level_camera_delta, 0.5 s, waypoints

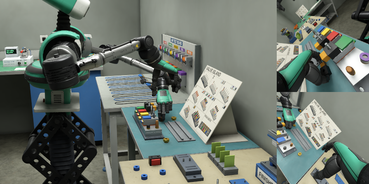R 96 328 1289, 1 100 0, 86 -1 51, 82, tips 15 -2 124, 24 95 126, 7 95 125, -10 40 66, -21 39 59. L 105 558 1663, 0 100 1, -2 -1 100, 46, tips 15 -14 124, 24 -75 126, 6 -75 126, -10 -40 66, -22 -39 60. Base. Camera 582, -1 25 97, 100 2 0

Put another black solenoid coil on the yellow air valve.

R500500500500500500501t500499500i500500500m500500500l500500500 L499478500500500500481t502467493i498516497m499518495r500500495l501499495 B500500500
